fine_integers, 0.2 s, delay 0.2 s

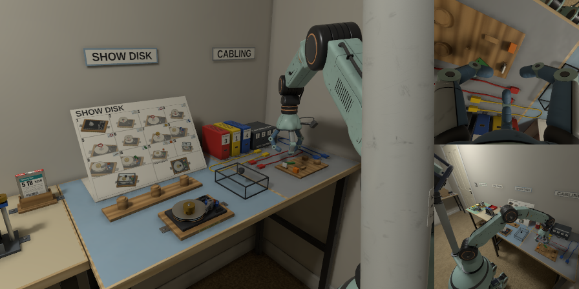R 469 -337 75, -11 5 -99, 13 99 4, 49, tips 0 -33 133, 28 16 133, -28 16 133. Base. Camera -146 457 464, 75 -56 -35, -60 -80 0
46884,-33654,7502,-1946,-30208,-665,4904,0,-3275,13288,2801,1621,13323,-2809,1625,13347,0,0,0

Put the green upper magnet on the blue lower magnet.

47559,-37716,4013,415,-30133,-868,4899,0,-3269,13288,2858,1622,13316,-2799,1575,13343,3,-5,-1
